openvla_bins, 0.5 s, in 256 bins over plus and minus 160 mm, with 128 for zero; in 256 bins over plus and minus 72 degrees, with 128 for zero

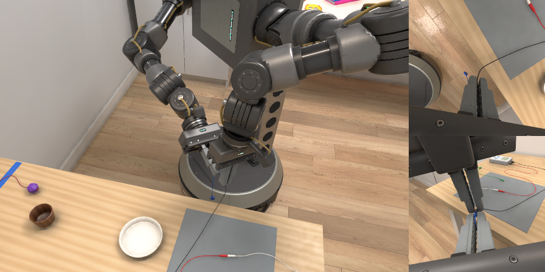R 33 86 771, 42 84 -34, -85 23 -48, 4. L 52 105 746, -15 77 63, -85 23 -48, 4. Camera 682, 2 -70 -71

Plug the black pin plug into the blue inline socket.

128 128 128 128 128 128 74 128 128 128 128 128 128 0
